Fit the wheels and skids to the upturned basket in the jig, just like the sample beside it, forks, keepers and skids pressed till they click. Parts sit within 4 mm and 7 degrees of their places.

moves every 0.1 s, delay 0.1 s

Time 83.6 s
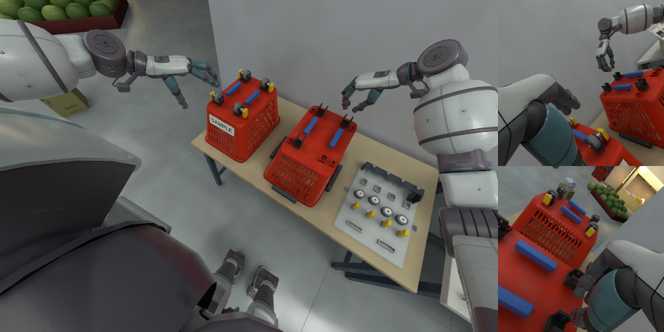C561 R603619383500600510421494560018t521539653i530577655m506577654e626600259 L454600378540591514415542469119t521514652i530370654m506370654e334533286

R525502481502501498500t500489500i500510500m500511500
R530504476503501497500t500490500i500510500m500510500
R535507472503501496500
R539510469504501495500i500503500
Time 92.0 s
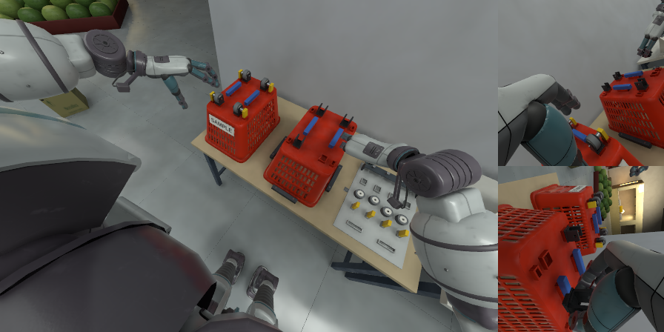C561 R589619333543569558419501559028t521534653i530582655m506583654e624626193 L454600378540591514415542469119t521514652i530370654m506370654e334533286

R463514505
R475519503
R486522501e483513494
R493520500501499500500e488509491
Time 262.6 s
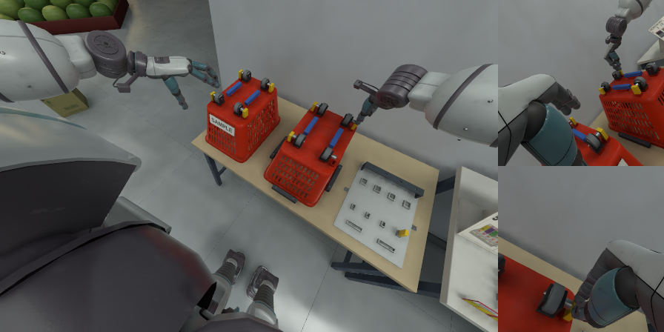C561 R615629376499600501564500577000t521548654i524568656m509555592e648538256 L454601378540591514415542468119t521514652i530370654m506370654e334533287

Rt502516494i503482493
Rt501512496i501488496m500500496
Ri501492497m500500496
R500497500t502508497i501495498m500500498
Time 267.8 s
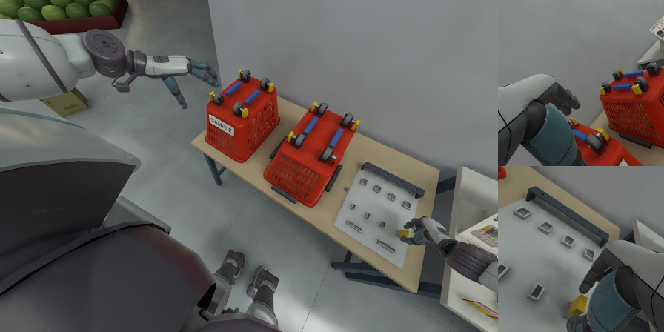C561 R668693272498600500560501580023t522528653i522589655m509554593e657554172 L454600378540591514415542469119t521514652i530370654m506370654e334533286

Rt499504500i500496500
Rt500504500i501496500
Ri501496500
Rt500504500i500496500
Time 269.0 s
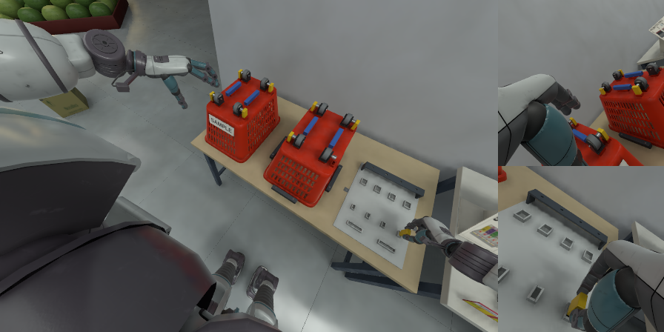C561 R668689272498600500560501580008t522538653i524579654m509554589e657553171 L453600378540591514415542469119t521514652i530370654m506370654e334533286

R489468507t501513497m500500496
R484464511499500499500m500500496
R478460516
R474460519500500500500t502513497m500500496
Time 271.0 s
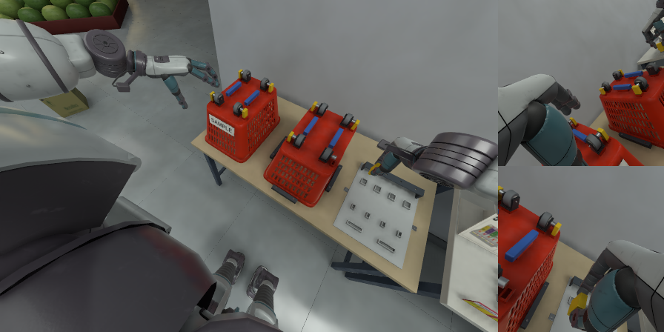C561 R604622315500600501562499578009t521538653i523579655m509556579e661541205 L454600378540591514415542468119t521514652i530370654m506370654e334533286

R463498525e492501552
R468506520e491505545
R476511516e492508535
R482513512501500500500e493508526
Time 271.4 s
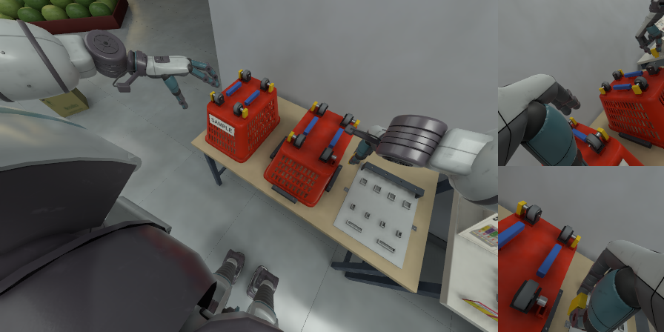C561 R591622324501600501562499578009t521538653i523579655m509556579e658542228 L454600378540591514415542468119t521514652i530370654m506370654e334533286

R488514508
R492511505
R496506502
hold
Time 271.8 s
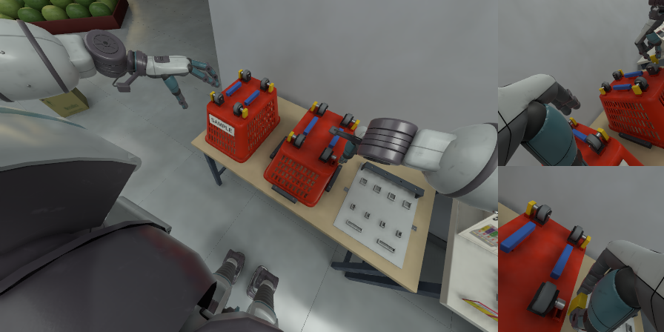C561 R584628329501600501563499578009t521538653i523579655m509556579e656546237 L454600378540591514415542469119t521514652i530370654m506370654e334533286

hold
hold
R499504500
R498507501501500501500
R497508501
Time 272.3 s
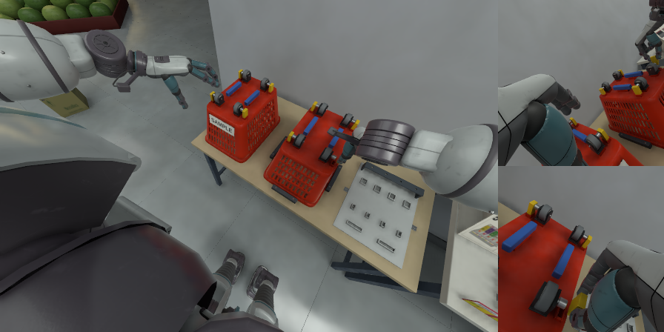C561 R584629329501600502562498578009t521538653i523579655m509556579e655546237 L454600378540591514415542469119t521514652i530370654m506370654e334533287

R498507501501499501500
R496505502501499500500
R496503503501500500500
R496502502
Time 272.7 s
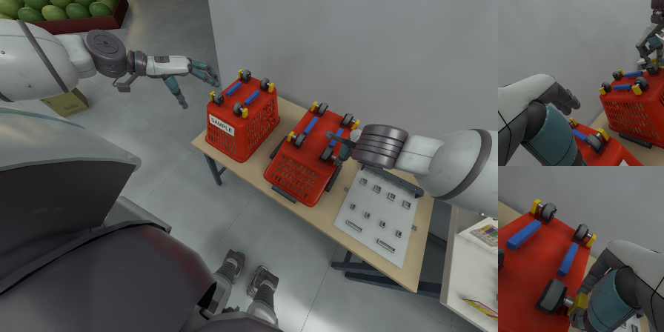C561 R582631330500600503562498579009t521538653i523579655m509556579e655549238 L454600378540591514415542469119t521514652i530370654m506370654e334533287

R499504501
R500506500
R500506500e499500503
R500505500
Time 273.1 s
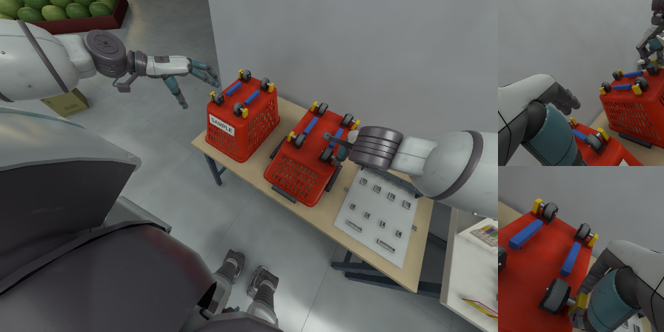C561 R582633330500600503562498578009t521538653i523579655m509556579e655550239 L454600378540591514415542469119t521514652i530370654m506370654e334533286

R500504500
hold
R500501500
hold
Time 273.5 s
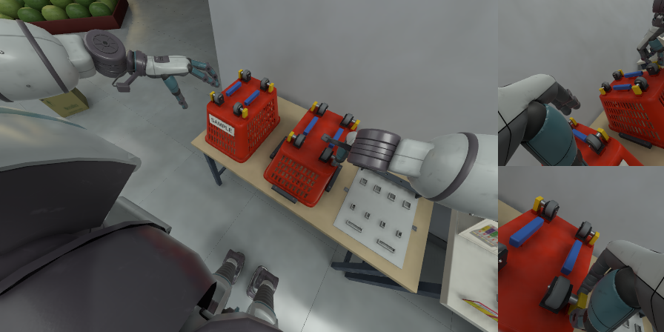C561 R582634330500600503562498578009t521538653i523579655m509556579e654550239 L454600378540591514415542469119t521514652i530370654m506370654e334533286

hold
Rt502510497i501491497
Rt501503499i501497499
Rt500499500i500501500
hold
Rt500499500
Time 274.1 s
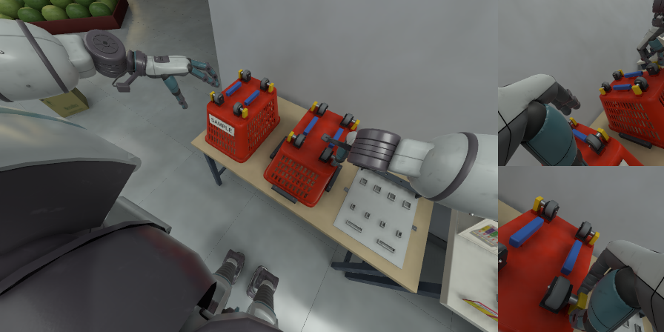C561 R582634330500600503562498578011t521537653i523580655m509556579e654550239 L454600378540591514415542469119t521514652i530370654m506370654e334533286

Rt500499500i500501500
Rt500497500i499503500
Rt500494500i499505500m500499504
Rt500496500m500500507
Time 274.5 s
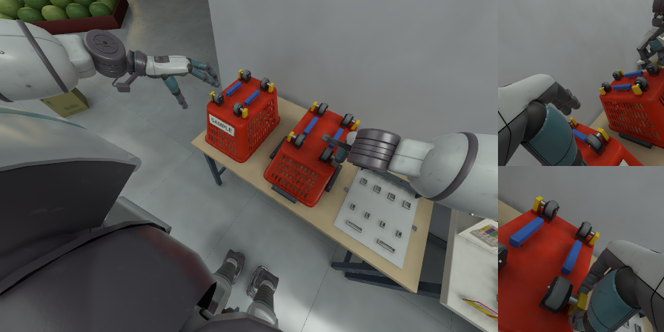C561 R582634330500600503562498578013t521535653i523582655m509556579e654550239 L454600378540591514415542469119t521514652i530370654m506370654e334533286

Ri500502500m500500507
R500498500m499500507
R500491500m499500503
R500483500m500500503
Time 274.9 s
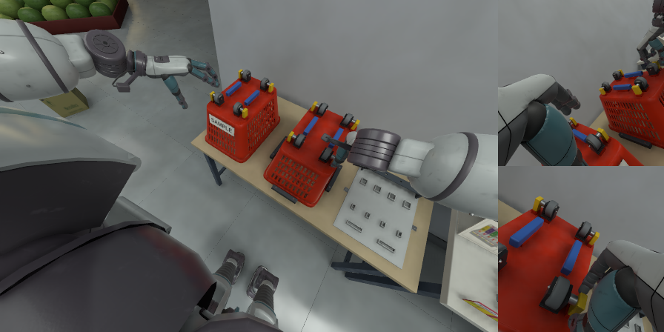C561 R582634330500600503562498578019t521531653i523586655m509555587e654550239 L454600378540591514415542469119t521514652i530370654m506370654e334533286

R500479500m500500503
R500480500
R500487500m500500502e501490500
Rm500499502
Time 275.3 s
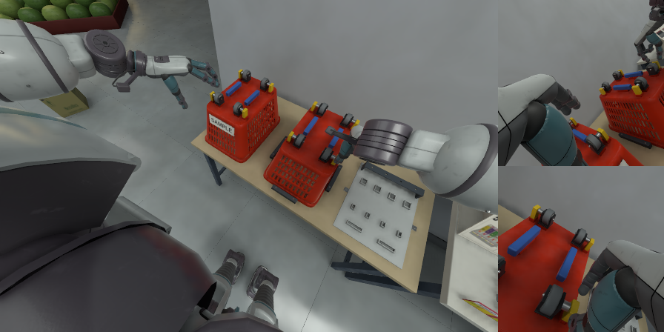C561 R582626330500600503562498578019t521531653i523586655m508555591e655547238 L454600378540591514415542469119t521514652i530370654m506370654e334533286

hold
Rm500500501
Rt500501500i500498500
R500501500t500505500i500495500
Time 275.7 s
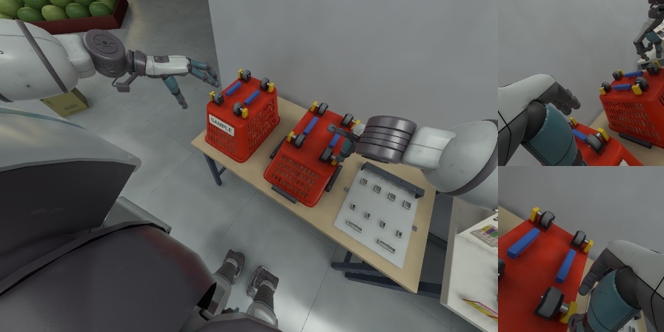C561 R582625330500600503562498578018t521531653i523586655m509554593e655545238 L454600378540591514415542469119t521514652i530370654m506370654e334533286

R500502500i500495500
R500503500t500504500i500495500
R500503500t500504500i501495500
R500503501i501495500
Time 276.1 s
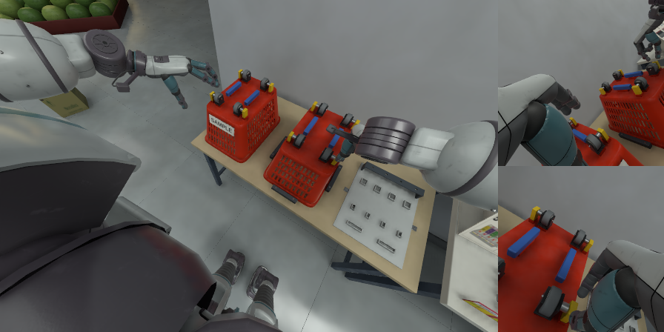C561 R582626330500600503562498578011t521536653i523580655m509554593e655545238 L454600378540591514415542469119t521514652i530370654m506370654e334533286

R501502501t500504500i501495500
R501502500t500504500i500495500
R500503500t500504500i500495500
R500503500t500504500i501495500
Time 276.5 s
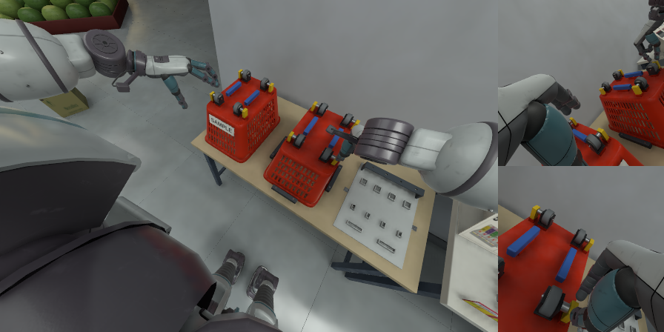C561 R582627330500600503562498578003t521541653i524573655m509554593e655546238 L454600378540591514415542469119t521514652i530370654m506370654e334533286

R500504501t500504500i501494500
R500508500t500504500i501494500
R500513500t500504500i500495500
R500512499t500504500
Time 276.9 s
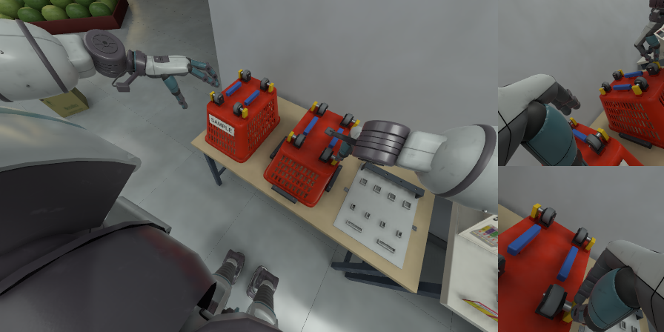C561 R582629330500600504562497578000t521545653i525567656m509554593e655547239 L454600378540591514415542469119t521514652i530370654m506370654e334533286

R501511500t500505500
R502503501t500504500
R502496501t501502499i501493498e501495500
R501495501t501507497i502488496m500500497
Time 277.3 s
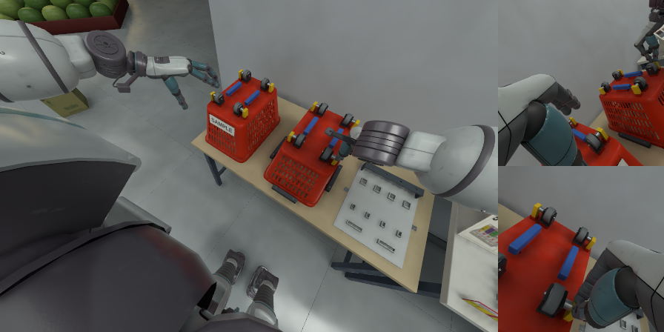C561 R582629330499600503562498578000t521548654i525567656m509554593e655548239 L454600378540591514415542468119t521514652i530370654m506370654e334533287

R500495500t501511496i502486495m500499496
Rt501510497i501494498m500499496
Rt501512497i501494498m500500496
Rm500500496
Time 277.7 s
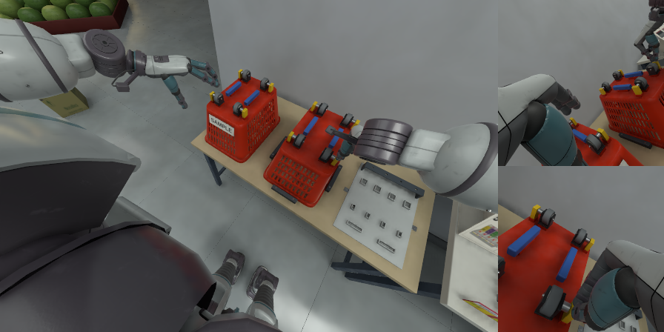C561 R582627330500600503562498578000t521546653i526561654m509554589e655546239 L454600378540591514415542469119t521514652i530370654m506370654e334533286

Ri501494498m500500496
Rt501508498i500497499m500500497
Rm500501499
Rt501505499i500498500
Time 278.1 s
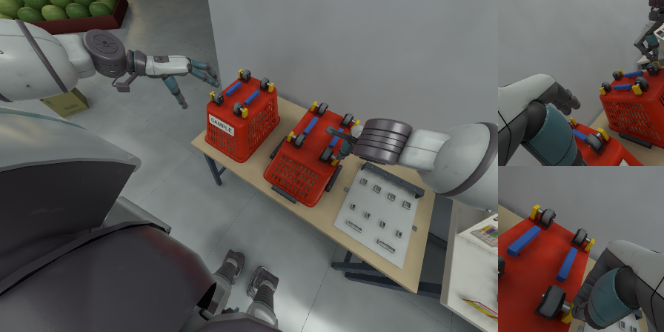C561 R582627330500600503562498578000t521547653i525562654m509554584e655546238 L454600378540591514415542469119t521514652i530370654m506370654e334533286

Rt501502499i500502500m500500502
Rt501503499i501499500m500500503
R501500500
R504497499t500491501i499509502m500500502
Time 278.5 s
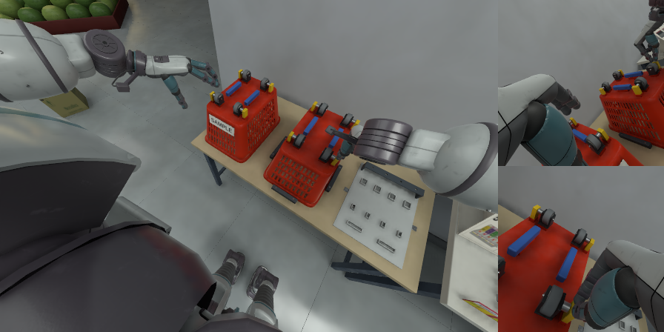C561 R582627330500600503562498578000t521548653i526565655m509554587e655546239 L454600378540591514415542469119t521514652i530370654m506370654e334533286

R508493498t500470502i497525503m500500504
R517491495t501461500i496543500m500500505
R526492492t500466499i497531499m500500504
R536492490i498522496e510490461
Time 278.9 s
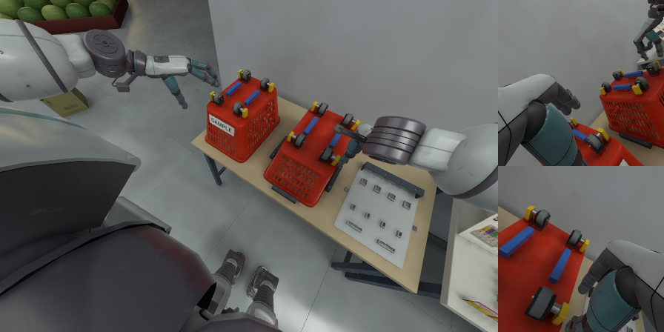C561 R587625329500600503562498578040t522516655i522598657m509554591e657545234 L454600378540591514415542469119t521514652i530370654m506370654e334533286

R541492488m500500501e510489456
R542491488i500505499e508491455
R539493489e506495459
R533492491e504494465
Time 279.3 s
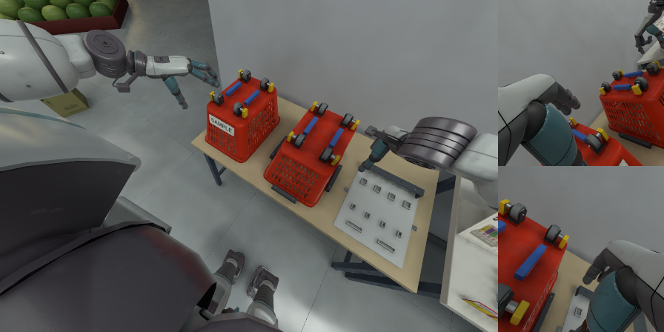C561 R604621324499600503562498578060t521503653i521612655m509554593e660541217 L454600378540591514415542469119t521514652i530370654m506370654e334533286

R527495492
R521496495
R516497497
R509499498
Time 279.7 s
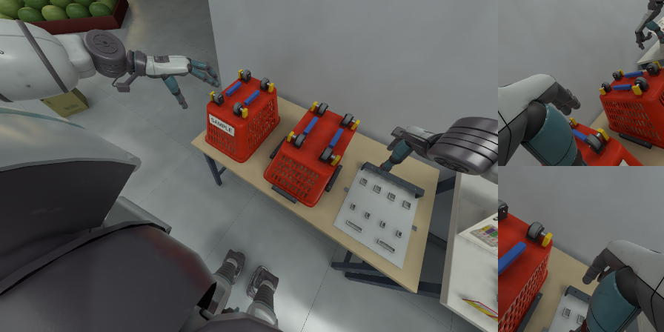C561 R614619321499600504562498578060t521503653i521612655m509554593e661540205 L454600378540591514415542469119t521514652i530370654m506370654e334533286

hold
R499500500
hold
hold
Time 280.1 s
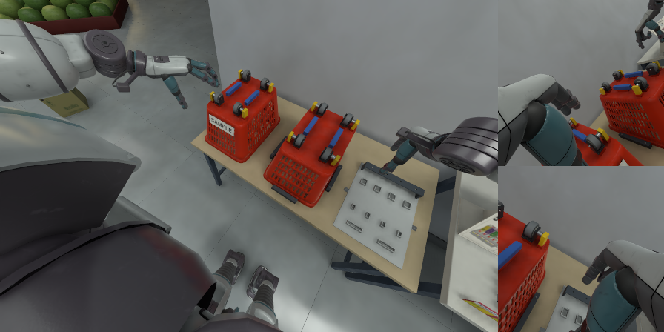C561 R616619321499600504562498578060t521503653i521612655m509554593e661540203 L454600378540591514415542469119t521514652i530370654m506370654e334533286

hold
hold
hold
hold
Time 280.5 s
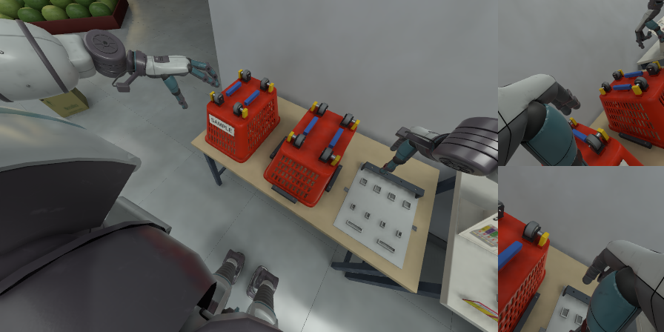C561 R616619321499600504562498578060t521503653i521612655m509554593e661540203 L454600378540591514415542469119t521514652i530370654m506370654e334533286

hold
hold
hold
hold
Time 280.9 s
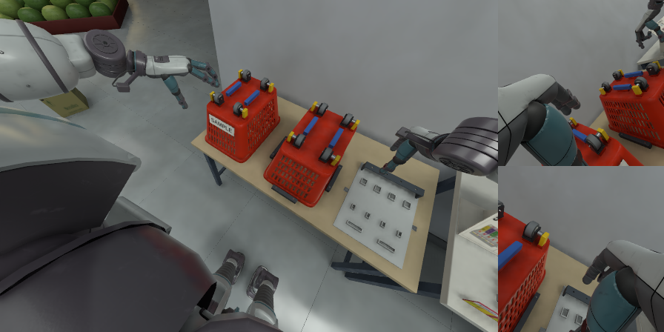C561 R616619321499600503562498578060t521503653i521612655m509554593e661540203 L454600378540591514415542469119t521514652i530370654m506370654e334533286

done
